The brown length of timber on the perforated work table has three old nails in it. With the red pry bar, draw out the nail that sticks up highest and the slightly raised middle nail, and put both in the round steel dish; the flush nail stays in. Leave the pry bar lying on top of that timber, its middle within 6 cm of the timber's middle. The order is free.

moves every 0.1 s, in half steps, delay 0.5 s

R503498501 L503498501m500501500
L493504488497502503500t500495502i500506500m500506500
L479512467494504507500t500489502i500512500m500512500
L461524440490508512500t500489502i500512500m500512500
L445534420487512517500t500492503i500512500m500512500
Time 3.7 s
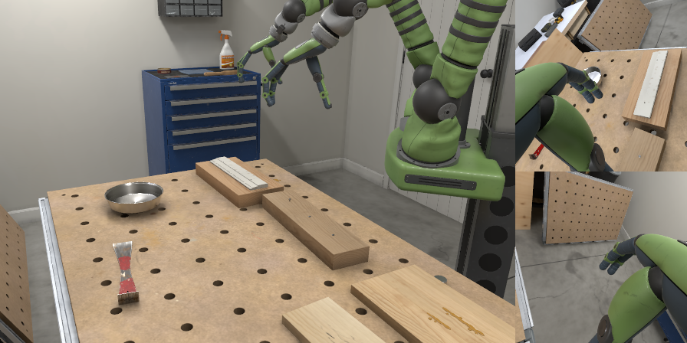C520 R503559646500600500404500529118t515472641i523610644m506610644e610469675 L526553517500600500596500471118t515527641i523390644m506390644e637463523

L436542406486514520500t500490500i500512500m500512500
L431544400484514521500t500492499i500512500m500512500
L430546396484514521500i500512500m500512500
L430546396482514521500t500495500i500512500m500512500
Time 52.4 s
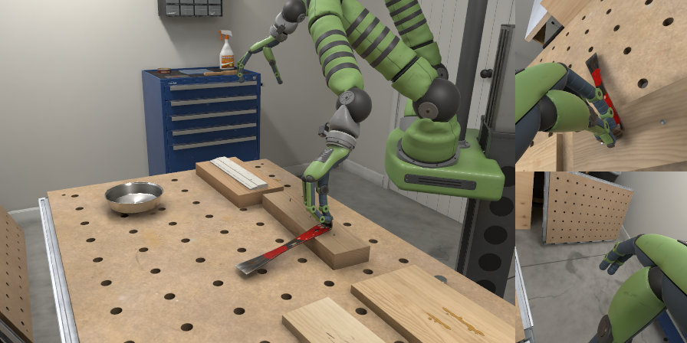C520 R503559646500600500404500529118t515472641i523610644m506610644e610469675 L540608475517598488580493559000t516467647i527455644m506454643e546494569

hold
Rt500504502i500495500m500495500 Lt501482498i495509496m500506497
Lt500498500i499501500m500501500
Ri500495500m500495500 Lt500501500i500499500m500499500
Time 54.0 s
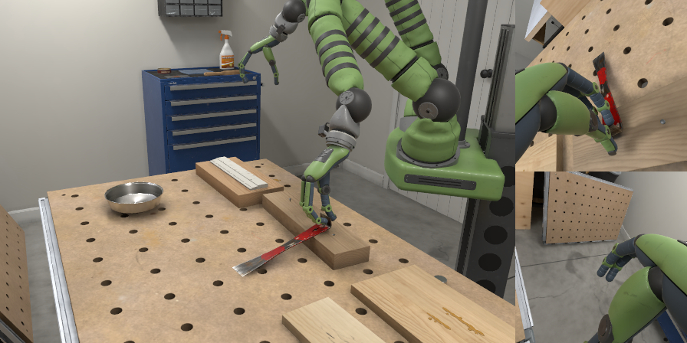C520 R503559646500600500404500529094t515486644i523595644m506595644e610469675 L540608475517598488580493559018t515476647i525443644m506444643e546494569

Rt500504500i500495500m500495500
Rt500504501i500495500m500495500
Rt500505501i500495500m500495500
Rt500505501i500495500m500495500
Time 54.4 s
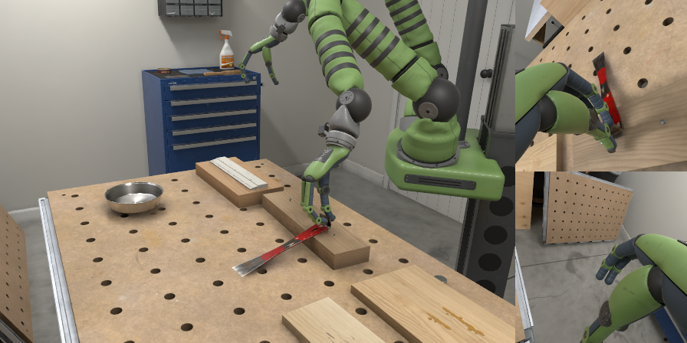C520 R503559646500600500404500529084t515489643i523587644m506588644e610469675 L540608475517598488580493559014t515473647i524444643m506444643e546494569

Rt500505501i500495500m500495500
Rt500505501i500495500m500495500
Rt500505501i500495500m500495500
Rt500505501i500495500m500495500
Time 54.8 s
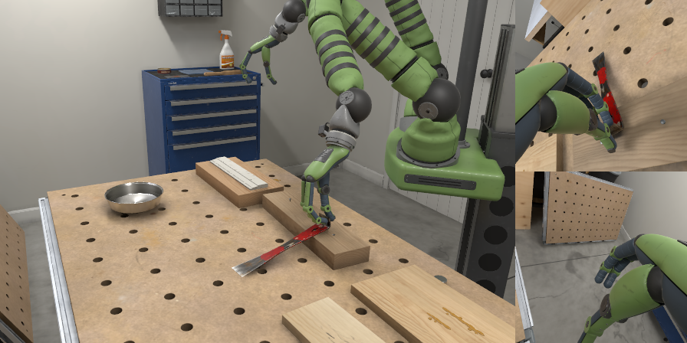C520 R503559646500600500404500529073t515493644i523582644m506582644e610469675 L540608475517598488580493559014t515473647i524444643m506444643e546494569

Rt500505501i500495500m500495500
Rt500504500i500495500m500495500
Rt500504500i500495500m500495500
Rt500504500i500495500m500495500
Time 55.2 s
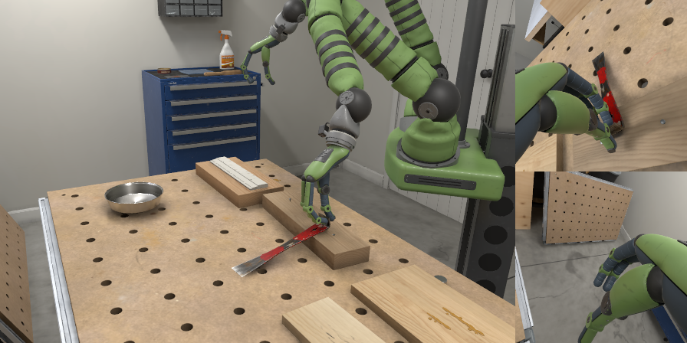C520 R503559646500600500404500529061t515500645i523575644m506576644e610469675 L540608475517598488580493559014t515473647i524444643m506444643e546494569

Rt499505500i500495500m500495500
Rt499505500i500495500m500495500
Rt500505500i500495500m500495500
Rt500505500i500495500m500495500
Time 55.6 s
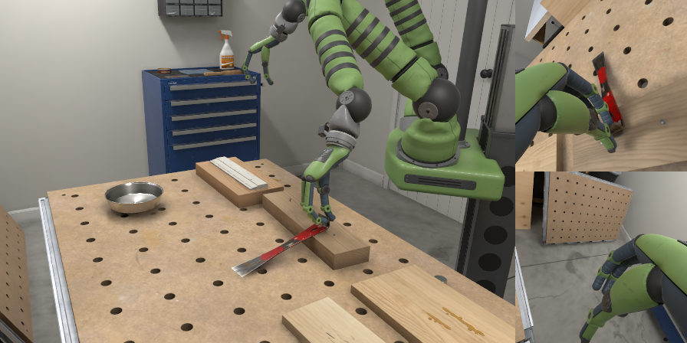C520 R503559646500600500404500529047t515506646i523568644m506569644e610469675 L540608475517598488580493559014t515473647i524444643m506444643e546494569

Rt500505500i500495500m500495500
Rt500505500i500495500m500495500
Rt500505500i500495500m500495500
Rt500505500i500495500m500495500
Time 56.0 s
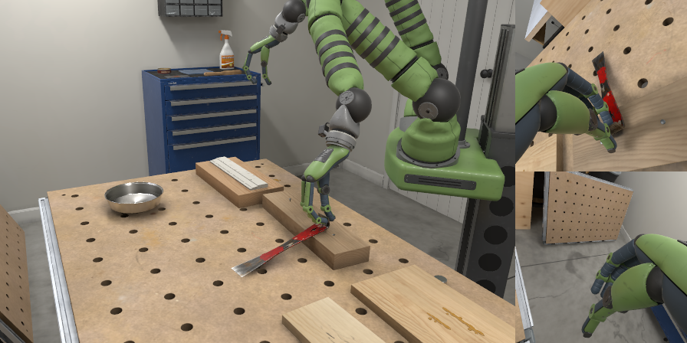C520 R503559646500600500404500529033t515514646i523562644m506562644e610469675 L540608475517598488580493559014t515473647i524444643m506444643e546494569

Rt500505500i500495500m500495500
Rt500505500i500495500m500495500
Rt500505500i500495500m500495500
Rt500505500i500495500m500495500
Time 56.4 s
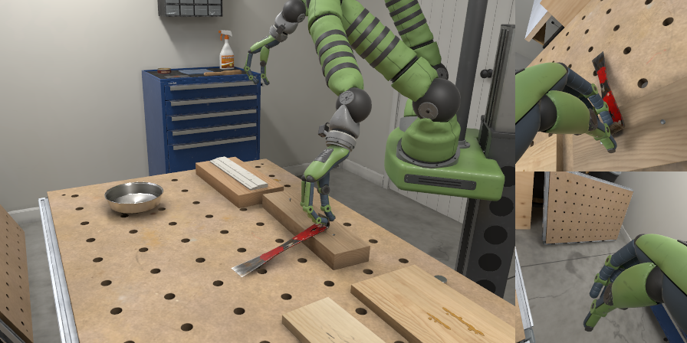C520 R503559646500600500404500529022t515520647i523556644m506557644e610469675 L540608475517598488580493559014t515473647i524444643m506444643e546494569

Rt500505500i500495500m500495500
hold
Rt500504500
Rt500503499
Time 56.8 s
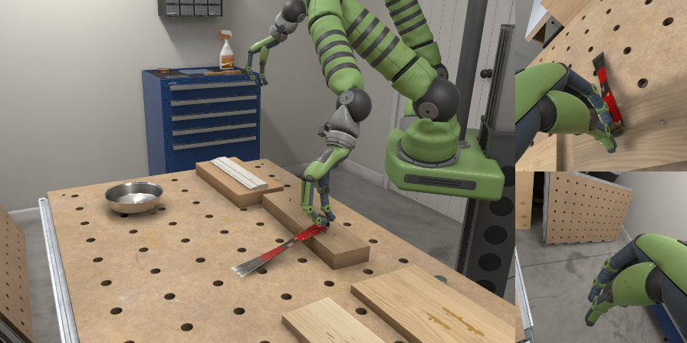C520 R503559646500600500404500529009t515526647i523550644m506550644e610469675 L540608475517598488580493559014t515473647i524444643m506444643e546494569

Rt500503499
Rt500504499 L500486500
Rt500505500 L499462498503496501500
Ri499497498m500499499 L498446494506488500500
L493450488510476498500
L488464479514466497500
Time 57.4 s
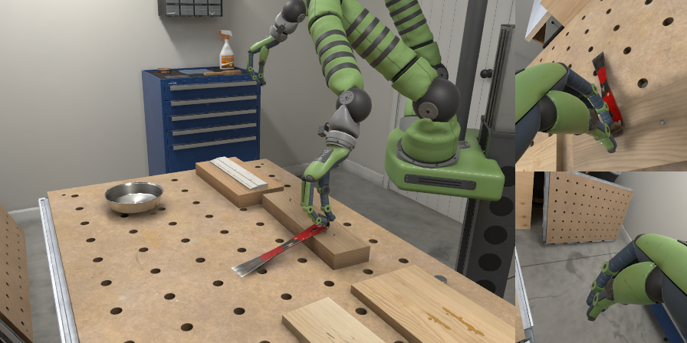C520 R503559646500600500404500529000t515532646i523545644m506545644e610469675 L540608475517598488580493559014t515473647i524444643m506444643e546494569

L486480473516460496500
L485492471518458496500
L488500473518456496500
L487504475518456498500
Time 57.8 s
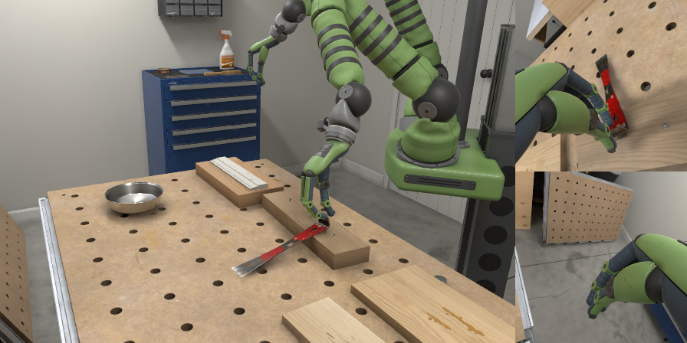C520 R503559646500600500404500529000t515534646i523545644m506545644e610469675 L540603475517598490579492561014t515473647i524444643m506444643e550489569

L487508475518456498500
L488508474518458498500
L488510474518458498500
R505502490500496500500 L488508474518458498500e449566472
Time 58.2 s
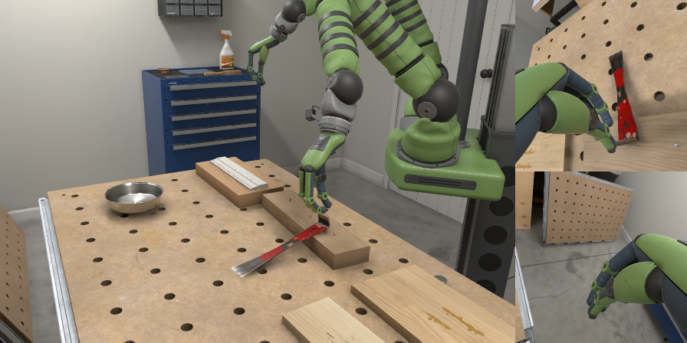C520 R503559646500600500404500529000t515534646i523545644m506544643e610469675 L538599472520598503564485575014t515473647i524444643m506444643e553486565

R505512466499486503500 L490510474518456496500e454564468
R506524436500474504500 L490510474518456496500e458560462
R509534407500464504500 L491510476518456496500e467552457
R511540390498458505500 L491508476518458498500e472546453
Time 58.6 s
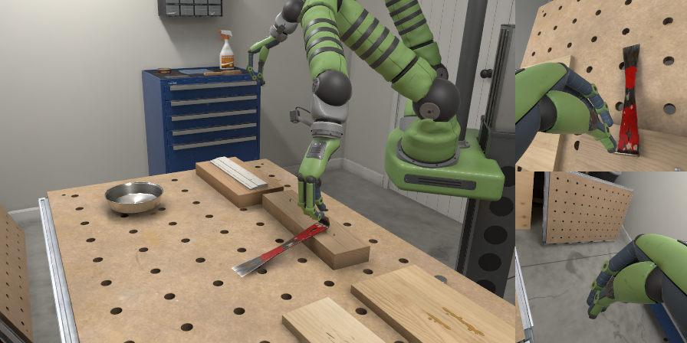C520 R503559646500600500404500529000t515534646i523545644m506544643e610469675 L535600468520596518543475586014t515473647i524444643m506444643e543496562

R510544383498454505500 L489510476518458498500
R510546381498452507500 L489510476518458498500
R511546379498452507500 L489510476518458498500
R511546379496452508500 L491508476518458498500
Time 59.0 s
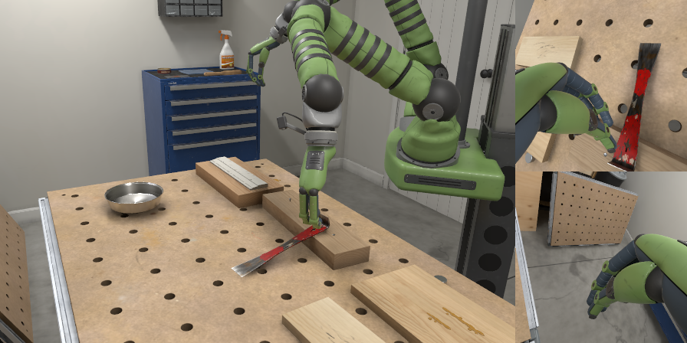C520 R503561639499600500402499520000t515534646i523545644m506544643e609469673 L532602464515593535517463591014t515473647i524444643m506444643e534508555

R510544381496454506500 L491508476518458498500
R510544381496452506500 L492510477518458496500e491538441
R510544381498452507500 L494510477518458496500e494538443
R510544381498452507500 L492514479518458496500e496538442
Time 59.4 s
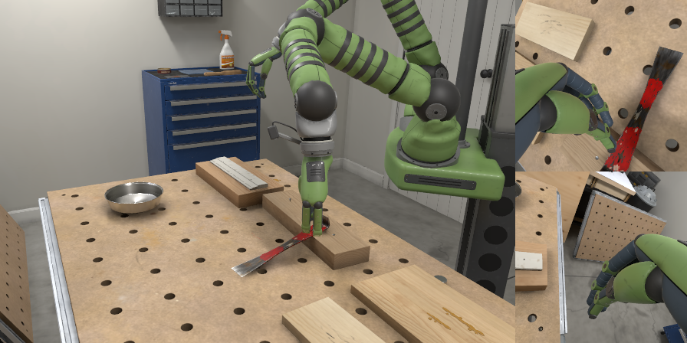C520 R504568622496600499400496497000t515534646i523545644m506544643e605471669 L530604461507589546497454589014t515473647i524444643m506444643e531514548

R508544384498454507500 L492514479518456498500e499532439
R509540392496458506500 L492522479518458498500e501534438
R507538404496462506500 L492530479518458498500e501540438
R508532416498466505500 L494542483516464498500
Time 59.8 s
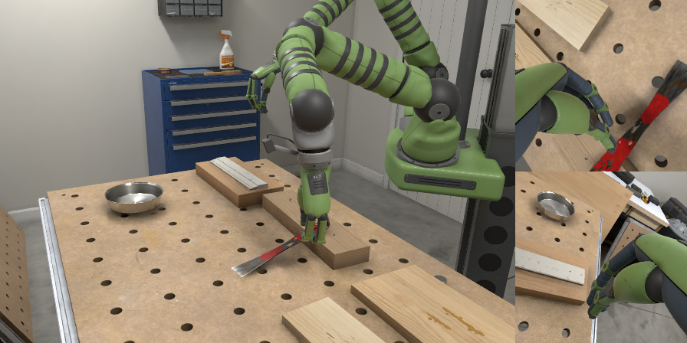C520 R505577598493600496406492467000t515534646i523545644m506544643e597476662 L527606457495582556472445578014t515473647i524444643m506444643e529521536

R506524430498472505500 L498546488510476498500
R505518449497480503500 L500542496504488500500
L502526499
R505502490498494501500 L503510501500498500500
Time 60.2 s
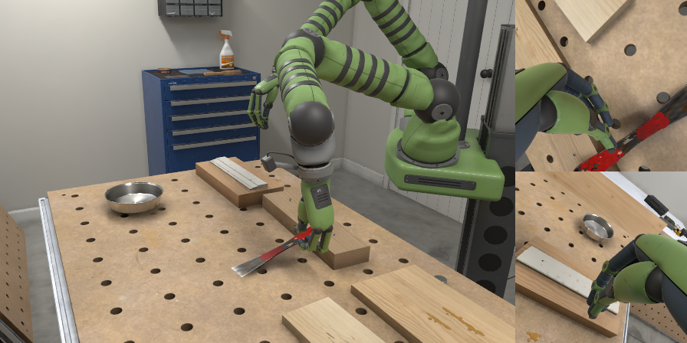C520 R506585579491599493418489443000t515534646i523545644m506544643e588484657 L525609453482576562453438562014t515473647i524444643m506444643e529526527

hold
hold
hold
hold
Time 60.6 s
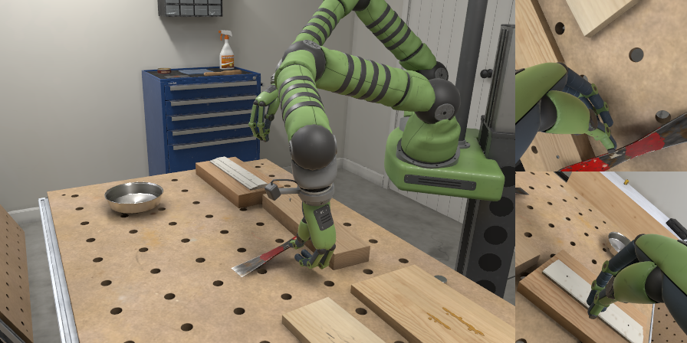C520 R507589567490599491429486431000t515534646i523545644m506544643e582490655 L523616451474573564444435551014t515473647i524444643m506444643e529531522

hold
hold
R505498502 L502496499
Ri500498499
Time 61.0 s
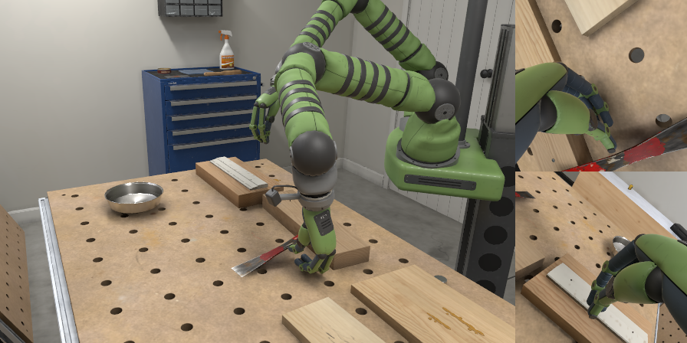C520 R507589566490599490430486430000t515534646i523545644m506544643e581491656 L524617451474573563444435551014t515473647i524444643m506444643e529531521

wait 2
Ri499497499 Lt498509500i500505501m500504501
Lt497520499
Lt497520499i500504500m500503500
hold
Lt499505499
hold
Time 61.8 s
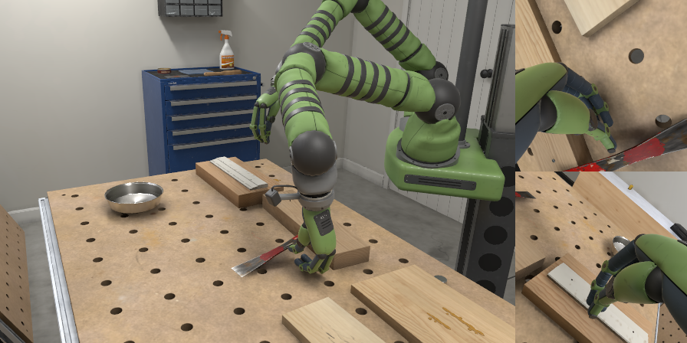C520 R507589566490599490430486430000t515534646i524545644m506544643e581490656 L523617451474573564444435551014t515473647i524444644m506444643e529531521

hold
hold
hold
L496502512501502502500
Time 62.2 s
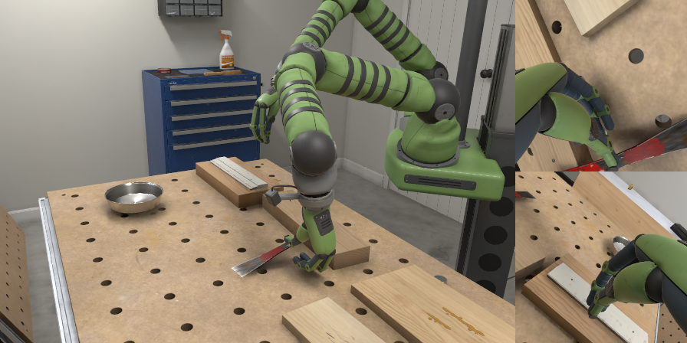C520 R507589566490599490430486430000t515534646i523545644m506544643e581490656 L523617451474573564444435551031t512494645i524449644m506448644e529531521

L491506521501504502500
L485510529501506502500
L486510531500506500500
L484508531
L484504531500504500500
L483502530e493504526
L486500526e493506526
L490498519
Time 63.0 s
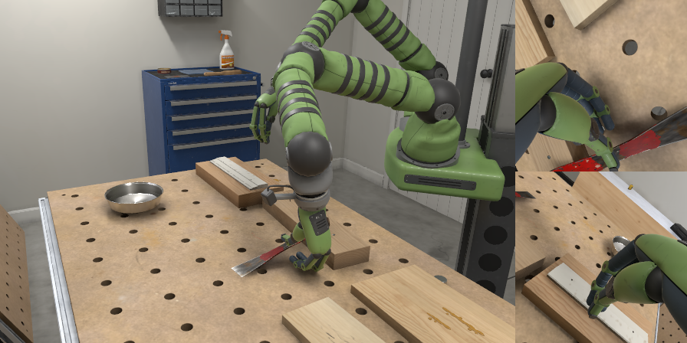C520 R507589566490599490430486430000t515534646i523545644m506544643e581490656 L522618454475572564445434552031t512494645i524449644m506448644e528531523

Lm501500501
L501498504
Lm501499501
hold
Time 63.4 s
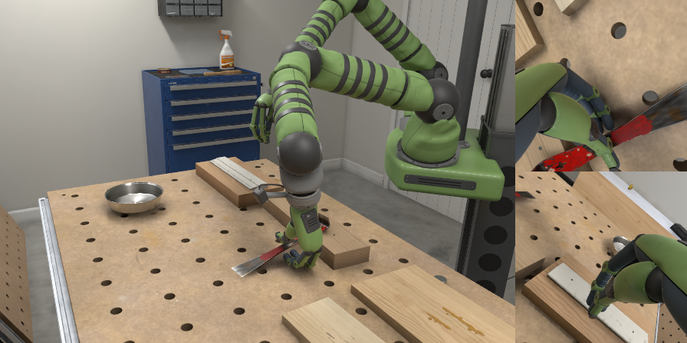C520 R507589566490599490430486430000t515534646i523545644m506544643e581490656 L518620460476572565447435553031t512494645i524449644m506449643e527531528

Lm500498500
Lt503482501i498510495m499499500
Lt503477502m499501500
Lt503477501i498509495m499515491
Lt503477499i498507494
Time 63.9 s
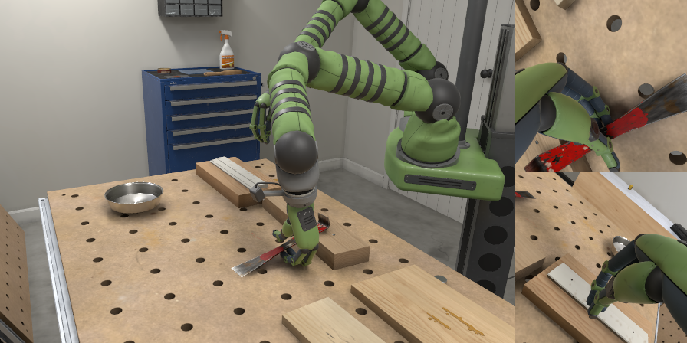C520 R507589566490599490430486430000t515534646i523545644m506544643e581490656 L518620461476572565446434553030t512494645i524449644m507449644e527531530

Lt504476499i497509494m499514491
Lt504473498i497511492m499513490
Li497514491
Lm500513490
Lm500513490
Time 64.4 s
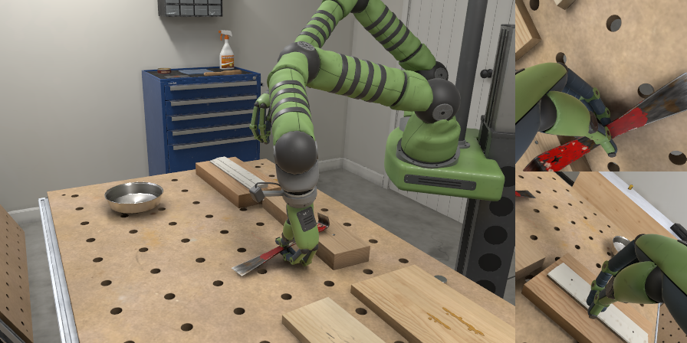C520 R507589566490599490430486430000t515534646i523545644m506544643e581490656 L517620461476572565446434553005t514476647i522456640m506456640e527531530

hold
hold
L508478497505498513500
R504498499 L509460495512496527500
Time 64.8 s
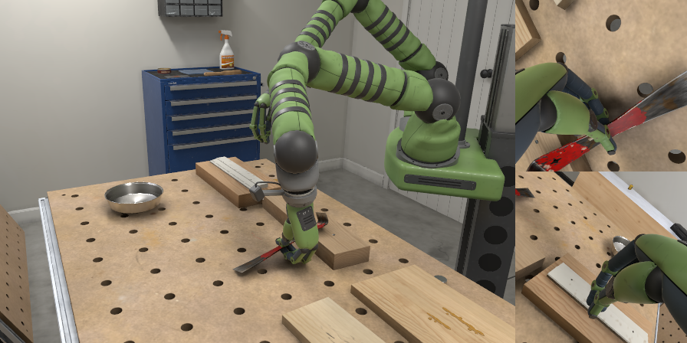C520 R507589566490599490430486430000t515534646i523545644m506544643e581490656 L517619461476572565447434553002t514475647i521458638m505458638e527531529

R506504476 L511444500517496541500
R509510448 L507444519520498544500
R509520414 L495460555519504540500e526440495
R507526393 L482478590517510534500e513452525
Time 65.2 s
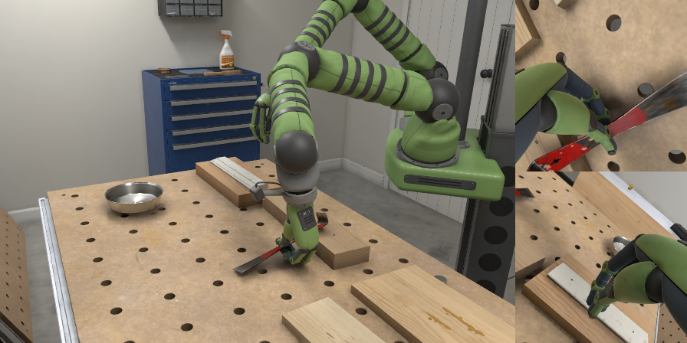C520 R507589566490599490430486430000t515534646i523545644m506544643e581490656 L517619461475571565447433553002t515475647i521458638m506458638e527531529

R508530378 L473496617514514527500e505462547
R509532373 L470504622512516521500e501468555
R512536376 L474508614509516518500e502474552
R514542386 L477508600508514516500e500482547
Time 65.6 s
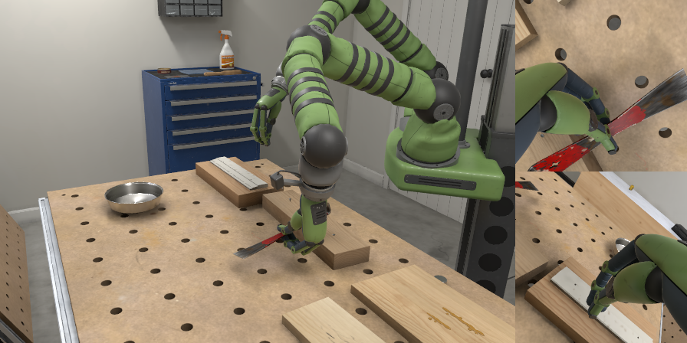C520 R508590561490599490430486430000t515534646i523545644m506544643e581491653 L518611462460558571462419545002t515475647i522458638m506458638e532522524

R514550405 L482506583507510512500
R515556424 L486504567505508509500
R513556448 L492502543502506506500
R514550467
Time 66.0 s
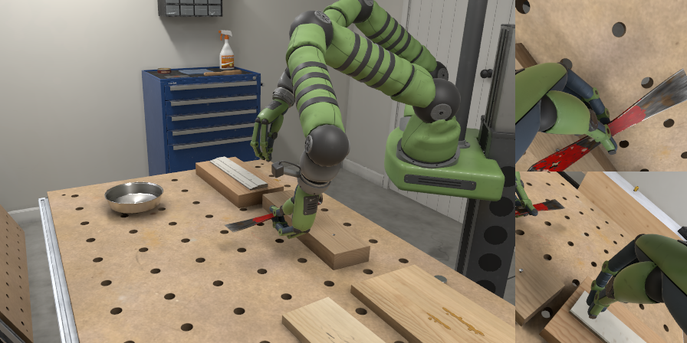C520 R509597538491599490430487430000t515534646i523545644m506544643e579501632 L512610483458545579481411540002t515475647i522458638m506458638e533513532

R509534484
hold
hold
hold
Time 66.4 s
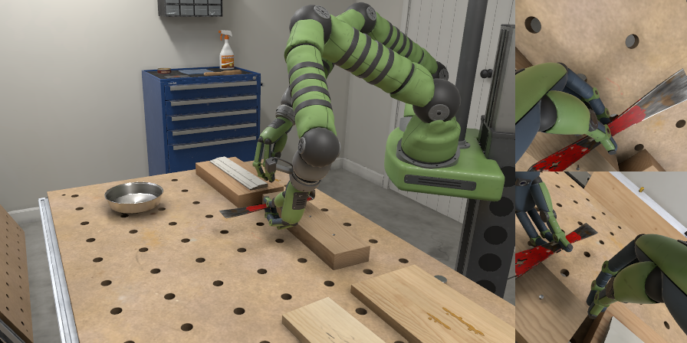C520 R510605525491599490430487430000t515534646i523545644m506544643e579508622 L509611495460540582488408538002t515475647i522458638m506458638e534510537

hold
R503500503
R503506503
R503512501
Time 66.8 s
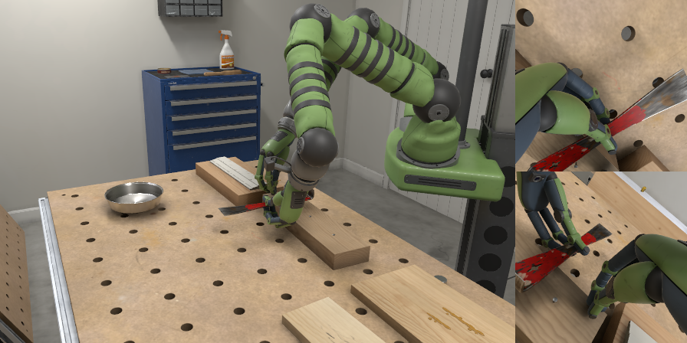C520 R512610521490599490430486430000t515534646i523545644m506544643e581512615 L509611496460540583489408539002t515475647i522458638m506458638e534510538

R503516501
R503516501
R503518503t501508500i498495498m500497499
R503524503t502521497i497488494m500494497
R503530503t503533494i495482490m500491495
R503536503t503534494m500491495
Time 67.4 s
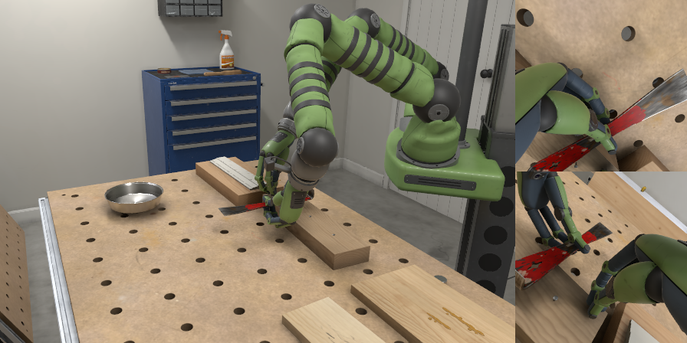C520 R512612521490599490430486430000t515534646i523545644m506544643e581512614 L509611496460540583489408539002t515475647i522458638m506458638e534510538

R501540502t502523496i497490494m499494496
R499544503m498494497
Rt502522496i499490494m498495497
Rt502516498i499494497m500496498
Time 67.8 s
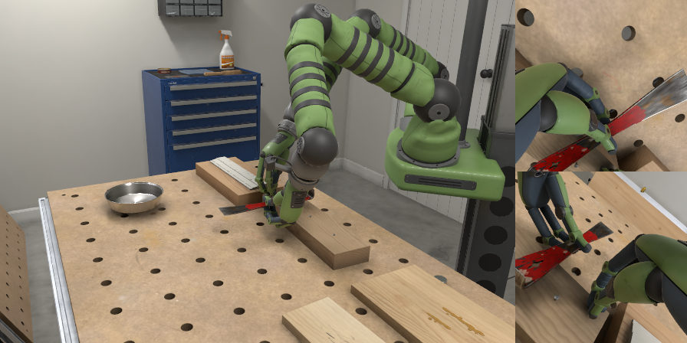C520 R512612521490599490430485430000t514534646i523543643m506543643e581512614 L509611496460540583489408539002t515475647i522458638m506458638e534510538

R499542503t501507499i499499499m500499499
Rt501494500i500506503m500501501
Rt501495500i500504502
R502542506m501499500 L500496504
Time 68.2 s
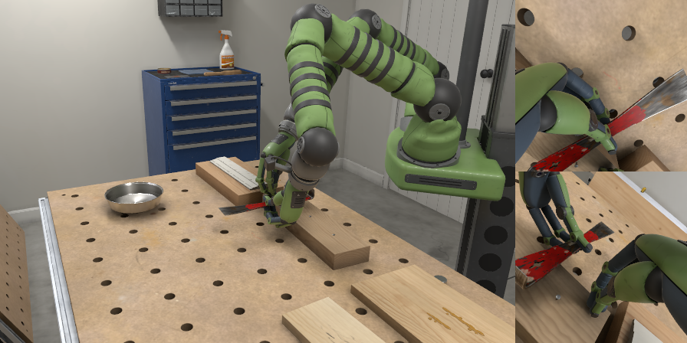C520 R512612521490599489430485430000t513537645i523542643m505544643e581513614 L509611496460540583489408539002t515475647i522458638m506458638e534510538

R502546506t501499500i499499499m501498499 L494496517496500501500
R502550506t501500500i499498499 L486498533491500503500
R502552506t501501500i499497499m501497499 L480498544489500504500
R502554506t502503500i499496499 L477500547486500503500
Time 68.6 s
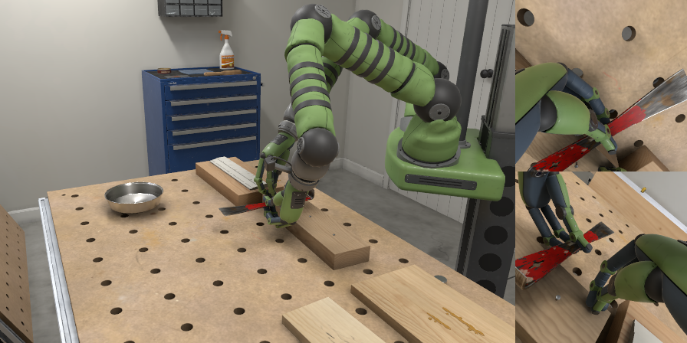C520 R512612521490599489430485430000t513540645i524544643m504546644e581513614 L509611496460540583489408539002t515475647i522458638m506458638e534510538

Rt501500500i499497499 L480502539488500502500e502492552
R504556505t501497501i499499500 L487506528e498500541
Rm500498500 L493506515496500501500e498504522
Rt501498500m500497499
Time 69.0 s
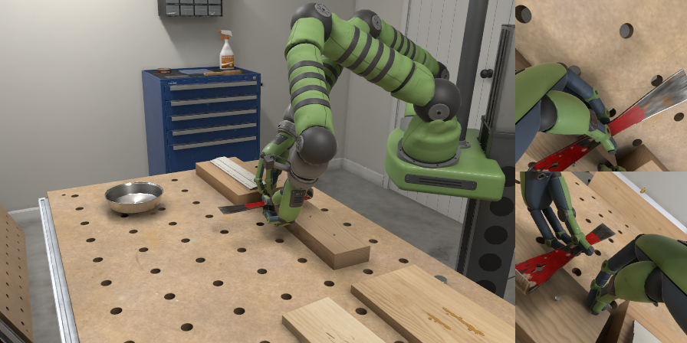C520 R512612521490599489430485430000t513540645i524545644m505547644e581513613 L508611498460541582490409540002t515475647i522458638m506458638e534509540

Rt502501501i499497499
Ri499498499
hold
Rt502502500i499497498
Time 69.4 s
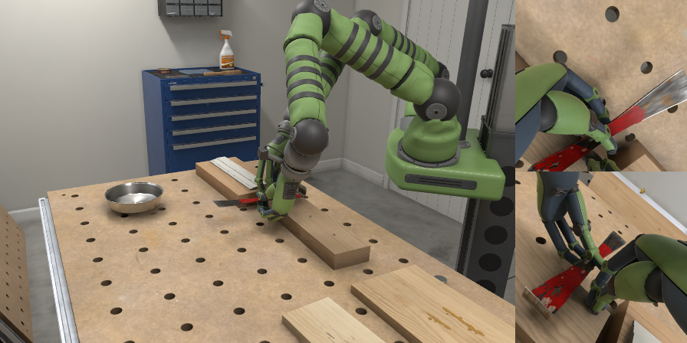C520 R511612521489599489430484430000t514540645i524545644m506547644e581513613 L505612505459546579491412547002t515475647i522458638m506458638e534507549

Rt502503500m500496498
hold
R502558506t502501501i499497499m500496499 L499500498
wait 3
Rt502502500 L503492501493500511500
L505486502488500519500
L508482504486500526500
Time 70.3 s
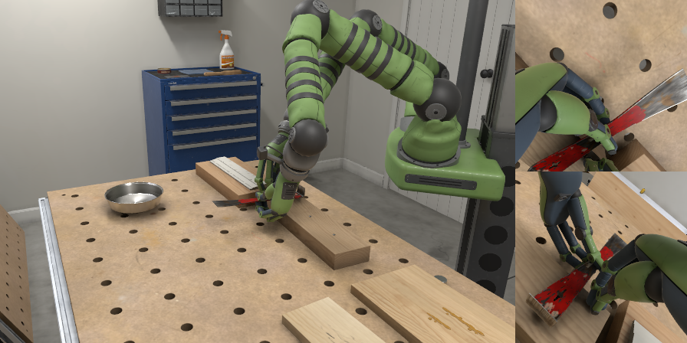C520 R511612521489599489430484430000t514539645i524545644m506547644e581513613 L504613506459546579492412547002t515475647i522458638m506458638e534508550

Rt501500500i499498499m500497499 L507486502489500523500
L504498500494502513500
L500508500500500500500
L497512499504500492500
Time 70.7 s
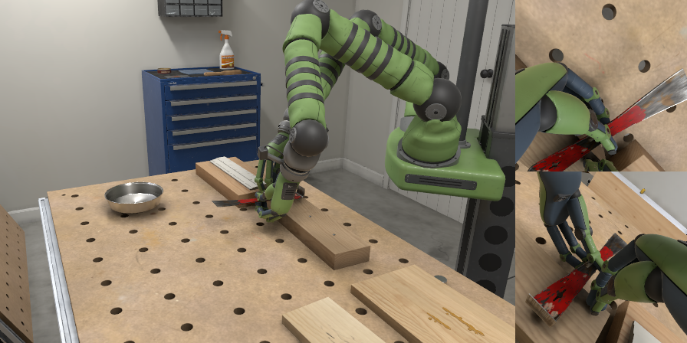C520 R511612521489599489430484430000t514539645i524545644m506546644e581513613 L504612506458546578494413548002t515475647i522458638m506458638e534507550

L497512499505500490500
Ri499497499 L497508497503500490500
L495506498
L495502498500500496500
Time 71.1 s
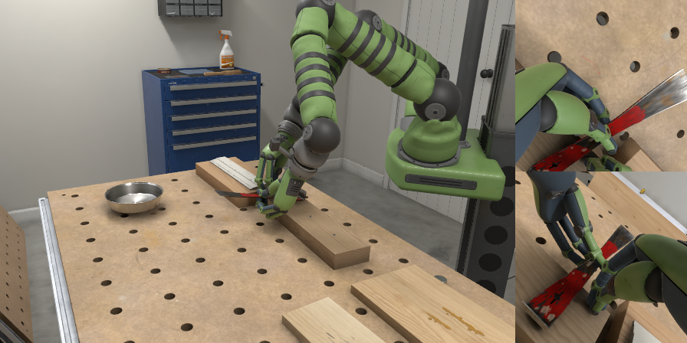C520 R511612521489599489430484430000t514539645i524545644m506547644e581513613 L505611506453545575505416554002t515475647i522458638m506458638e537503550

Ri499498499 L497502497503500497500
L497506499504500494500
L499510498505500490500
Rt501501501i499497499 L500512500504500488500
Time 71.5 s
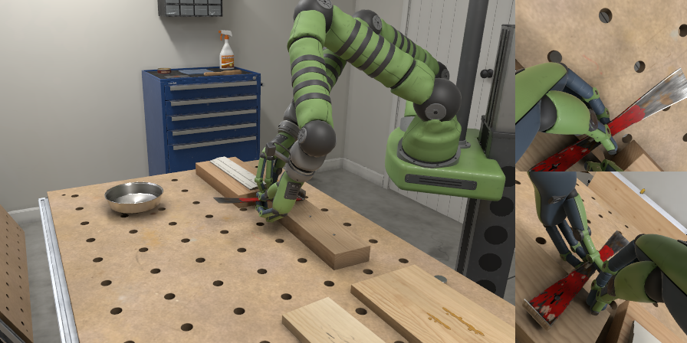C520 R511612521489599489430484430000t514539645i524545644m506546644e581513613 L504613506455546576500414552002t515475647i522457638m506458638e536505550

L500512500505500490500
Rt502502500i499496498 L500508500504500492500
Rt502503500m500496498
hold
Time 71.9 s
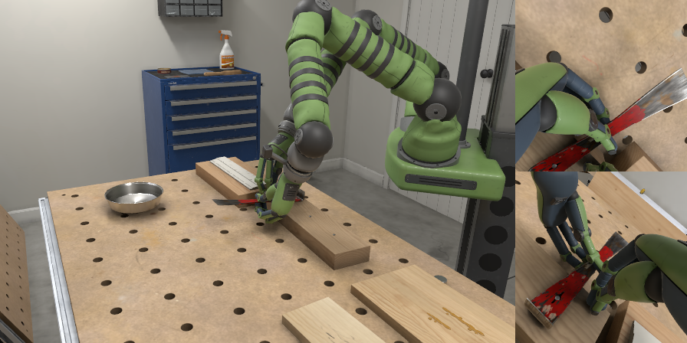C520 R511612521489599489430484430000t514539645i523545644m506547644e581513613 L504613506456546577498414550002t515475647i522457638m506459637e535506549

Rt501501501i499497499m500497499
Rt501501500
hold
L500500500501500502500
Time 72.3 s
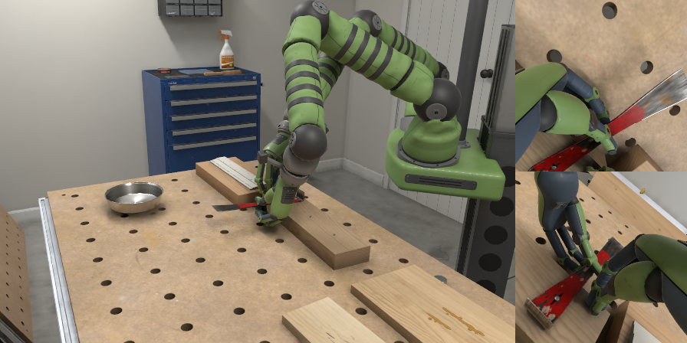C520 R511612521489599489430484430000t514539645i523545644m506546644e581513613 L504615506459547578493413548002t515475647i522457638m506459637e534508549

Rt501500500i499498499 L497500499498500505500
L494500496498500507500e497504499
L492500495
L493496494498500505500
Ri499497499 L497488497496500508500
L500482500494500513500
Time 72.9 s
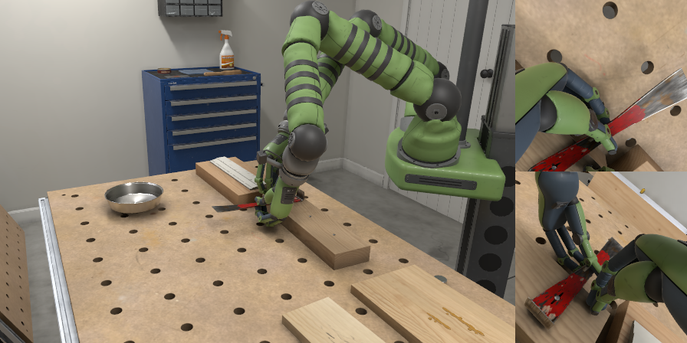C520 R511612521489599489430484430000t514539645i524545644m506547644e581513613 L504615506459547578492413548002t515475647i522457638m506459637e534508549

L503478501492500518500
L503476501491500521500
L504476500491500522500
L504476500491500522500
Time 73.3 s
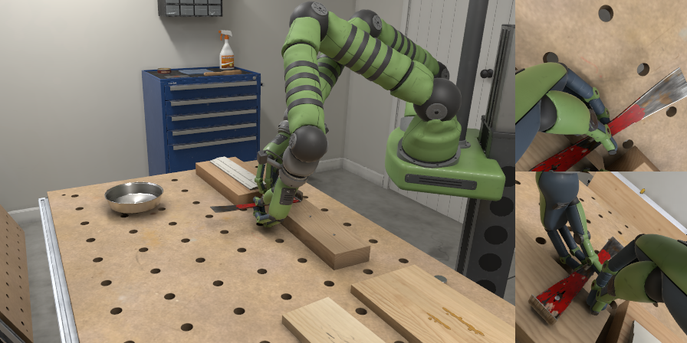C520 R511612521489599489430484430000t514539645i523545644m506547644e581513613 L503616505458546578495413549002t516475647i522457638m506459637e533509549

L507472502491500522500i498508495m499509492
Rt501501501 L507468502489500523500i497514492m499513490
L510474503489500521500
L505484502491500516500m502513490
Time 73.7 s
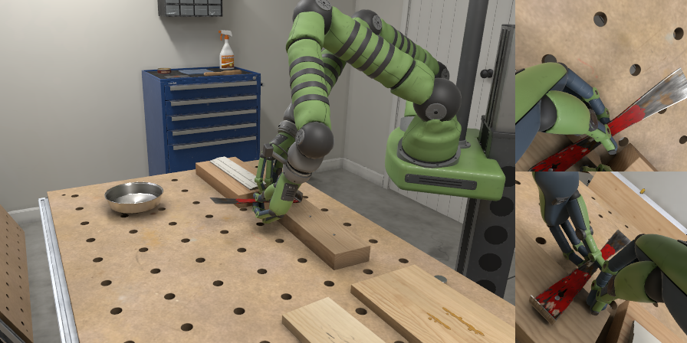C520 R511612521489599489430484430000t514539645i523545644m506547644e581513613 L503612505453545576503415553002t516475647i522457638m506458638e536505549

Rt502503500i499496498 L504492500m499513490
Rm500496498
R504560505t502502500i499497498
Rt501500500i499498499m500497499
